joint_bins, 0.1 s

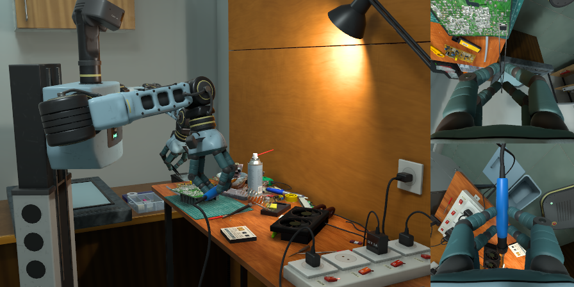R joints 121 81 -110 125 85 -94 -118, 418 -351 226, 20 -17 -97, -92 32 -24, 13, tips 18 -14 131, 19 15 130, -19 15 130, -19 -15 130. L joints 92 78 -106 139 -93 114 -76, 239 343 133, -37 44 -82, -75 -66 -1, 3, tips 19 10 131, 19 -10 132, -19 -9 131, -19 8 131. Torso joints 637. Base. Camera 437 -1431 517, -2 98 -17, 100 1 -1

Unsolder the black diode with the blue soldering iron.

128 129 128 128 128 127 128 0 128 128 128 128 128 128 128 128 128 128 128 128 128 128 128 128 128 128 128 0 128 128 128 128 128 128 128 128 128 128 128 128 128 128 128 128
